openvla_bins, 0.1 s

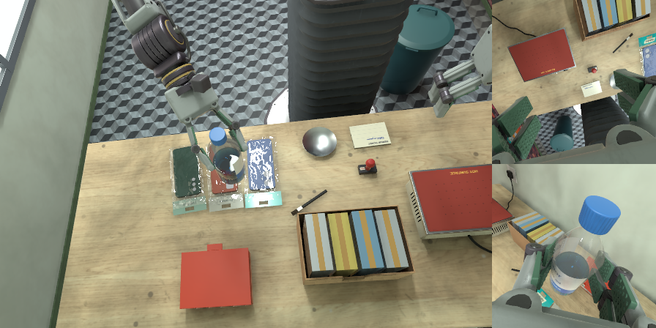R -42 -22 632, 50 86 14, -85 52 -13, 59. L 383 -106 555, 12 42 90, -99 10 9, 112. Camera 897, -12 -42 -90

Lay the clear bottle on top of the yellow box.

129 128 128 129 128 127 112 128 128 128 128 128 128 255
